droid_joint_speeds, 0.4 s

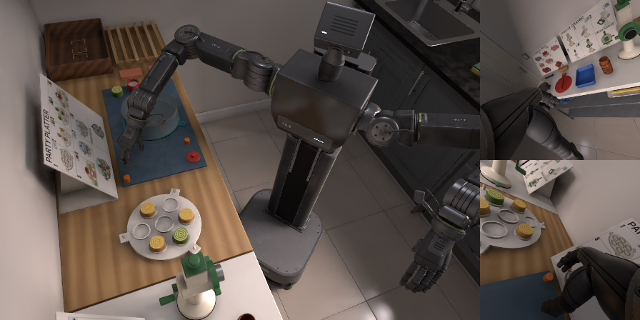R joints 104 101 -117 109 77 -41 10, 427 -480 106, 1 0 -100, 100 5 1, 60, tips 12 3 105, 20 76 105, 6 75 106, -9 34 55, -18 33 50. L joints 28 115 -19 121 100 -53 26, 417 400 312, 0 0 -100, -100 0 0, 81, tips 13 10 103, 18 -89 104, 3 -90 105, -11 -90 102, -24 -88 86. Torso joints 766. Base. Camera 919 171 1062, -56 -28 -78, -52 85 8

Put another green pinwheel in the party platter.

[0.02, 0.41, 0.19, -0.16, -0.07, -0.17, 0.06, 0.26, 0.000, 0.000, 0.000, 0.000, 0.000, 0.000, 0.000, 0.000, 0.000, 0.000, 0.000, 0.000, 0.000, 0.000, 0.000, 0.00, 0.00, 0.00, 0.00, 0.00, 0.00, 0.00, 0.00, 0.000, 0.000, 0.000, 0.000, 0.000, 0.000, 0.000, 0.000, 0.000, 0.000, 0.000, 0.000, 0.000, 0.000, 0.000, 0.000, 0.000, 0.000, 0.000]
